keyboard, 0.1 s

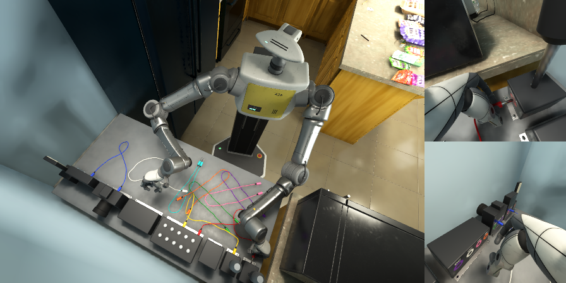R -268 1067 278, -6 93 -37, -98 1 19, 10, tips 17 32 122, 18 70 123, 7 46 80, -11 43 71. L 256 1180 -11, -34 92 -21, -89 -25 38, 0, tips 18 -43 122, 18 -65 123, 7 -49 67, -11 -46 60. Base. Camera 1229, 3 88 47, 100 -4 0

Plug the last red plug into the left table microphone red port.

R> x1 L> a1 s2 thumb 0 -3 -2 index 1 2 -3
